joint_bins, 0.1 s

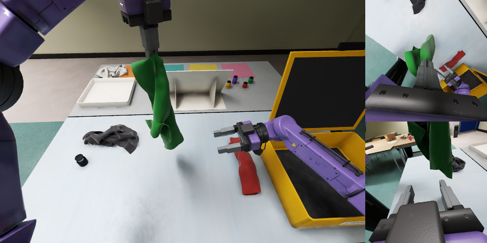R joints 57 49 117 93 -17 -77 -58, 490 -63 264, -20 94 -26, 98 21 0, 60. L joints 134 22 76 61 6 -149 -36, 518 149 547, 0 0 -100, 66 -75 0, 3. Torso joints 743. Base. Head 9 46. Camera 130 12 721, 69 10 -72, 15 -99 0

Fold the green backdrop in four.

128 127 128 127 127 128 128 163 130 127 125 127 129 130 119 6 127 128 128 128 128 128
